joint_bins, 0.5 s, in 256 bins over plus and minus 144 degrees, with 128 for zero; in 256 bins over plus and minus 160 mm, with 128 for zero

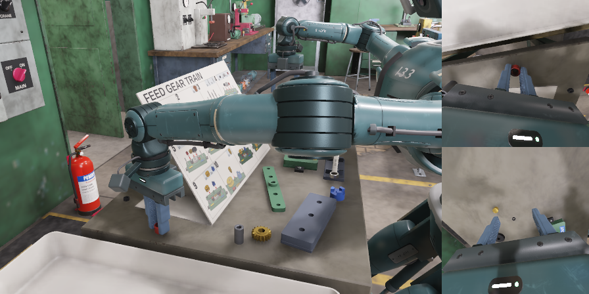R joints 126 72 -114 105 -77 98 -49, 410 -380 987, 0 0 -100, -99 16 0, 68. L joints 107 44 -120 75 -73 77 93, 549 324 880, 0 0 -100, 92 -39 0, 19. Torso joints 316. Base. Camera 260 812 1274, 29 -88 -39, -95 -30 -2

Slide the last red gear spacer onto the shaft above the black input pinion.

128 128 128 128 128 128 128 158 126 123 131 109 130 134 104 0 128 128 128 128
